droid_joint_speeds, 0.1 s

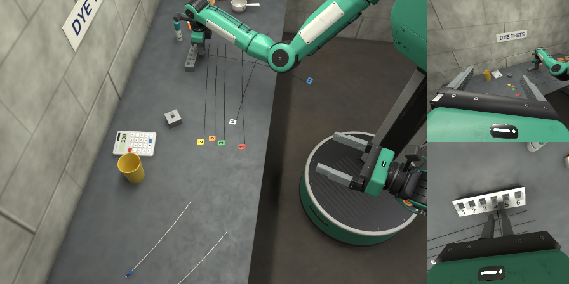R joints 42 11 70 74 -36 -99 153, 465 -690 893, 0 0 -100, -71 -70 0, 17. L joints 24 18 -11 120 75 -61 135, 579 69 1252, 43 -90 -7, -87 -40 -28, 110. Torso joints 789. Camera 980 268 1963, -25 -45 -86, -83 56 -6

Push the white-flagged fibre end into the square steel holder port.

[-0.23, 0.01, -0.30, 0.17, 0.35, -0.13, 0.11, 0.85, -0.01, 0.00, 0.00, 0.00, 0.01, 0.01, -0.02, 0.00, 0.006]
